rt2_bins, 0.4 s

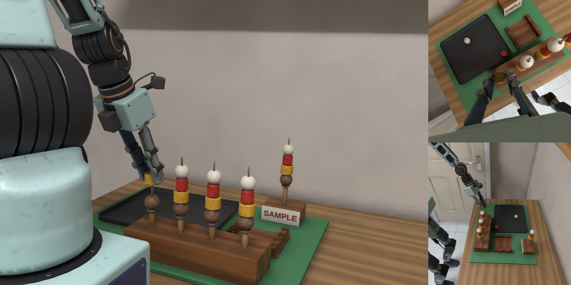R 453 118 1006, 40 -12 -91, -28 -96 1, 30. Base. Camera -258 -327 1256, 90 39 -22, 40 -92 3

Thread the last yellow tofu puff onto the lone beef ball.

0 128 128 109 127 128 127 176 128 128 128
